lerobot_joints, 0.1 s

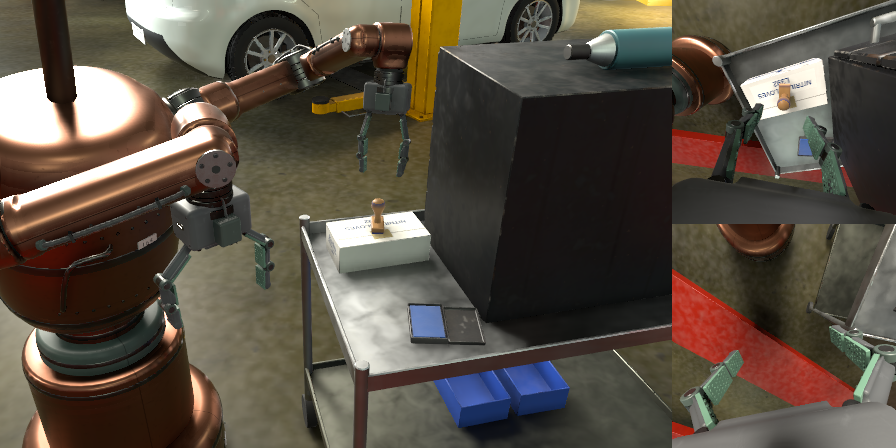R joints 108 37 -61 81 -84 105 -111, 595 23 225, 0 0 -100, 0 100 0, 138. L joints -39 81 79 121 113 -104 -36, 379 565 224, 10 -15 -98, 84 54 0, 72. Torso joints 170. Camera 1259 -316 775, -66 56 -49, 65 76 0
{"right_j1.pos": 107.8, "right_j2.pos": 37.0, "right_j3.pos": -61.4, "right_j4.pos": 81.0, "right_j5.pos": -84.4, "right_j6.pos": 104.6, "right_j7.pos": -111.4, "right_grip.pos": 100, "left_j1.pos": -39.5, "left_j2.pos": 81.4, "left_j3.pos": 79.1, "left_j4.pos": 121.4, "left_j5.pos": 112.5, "left_j6.pos": -104.4, "left_j7.pos": -36.5, "left_grip.pos": 52, "t1.pos": 170.3}

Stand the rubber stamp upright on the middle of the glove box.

{"right_j1.pos": 107.6, "right_j2.pos": 37.0, "right_j3.pos": -61.4, "right_j4.pos": 80.9, "right_j5.pos": -84.5, "right_j6.pos": 104.5, "right_j7.pos": -111.4, "right_grip.pos": 100, "left_j1.pos": -39.7, "left_j2.pos": 82.4, "left_j3.pos": 81.2, "left_j4.pos": 119.9, "left_j5.pos": 113.9, "left_j6.pos": -106.4, "left_j7.pos": -36.3, "left_grip.pos": 52, "t1.pos": 171.0}
